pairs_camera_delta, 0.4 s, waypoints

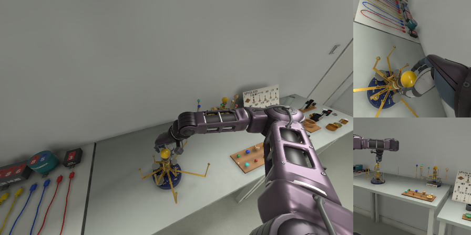R -50 150 514, 5 79 61, -94 -17 29, 32, tips 12 8 105, 13 70 105, 5 37 56, -9 35 50, -19 34 45. Base. Camera 635, 0 -78 -63

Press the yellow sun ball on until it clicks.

position x=-1 y=-18 z=-14 rotation rx=+1.0 ry=-1.4 rz=+1.7 grip=+1 thumb thumb_x=+0 thumb_y=+0 thumb_z=+0 index index_x=+0 index_y=+1 index_z=+0 middle middle_x=+0 middle_y=+0 middle_z=+6 ring ring_x=+0 ring_y=-2 ring_z=+4 little little_x=+1 little_y=-1 little_z=+4 | base forward=+0 left=+0 turn_left=+0.0
